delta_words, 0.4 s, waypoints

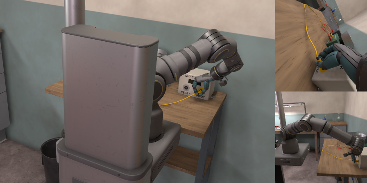R 317 539 1258, 0 98 20, -90 -9 43, 7, tips 13 31 104, 18 50 105, 3 50 105. Base. Camera 1381, 3 40 92, 100 -7 0

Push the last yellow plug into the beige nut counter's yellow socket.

R up 3 tipnear 4 tipleft 2 close 7t501512496i499492497m501494498 B500500500
